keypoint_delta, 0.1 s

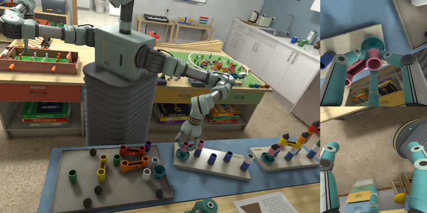R -710 529 1276, 0 100 0, 86 0 -51, 142, tips 0 -82 147, 71 41 147, -71 41 147. L 243 674 709, -2 100 0, -98 -2 -18, 25, tips 0 20 145, 18 -9 144, -18 -10 144. Base. Camera 777, 10 55 83, 98 -17 0

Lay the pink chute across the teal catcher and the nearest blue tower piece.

R500500500 L501518501513499504484499499t500481491i476513486m523513487 B500500500
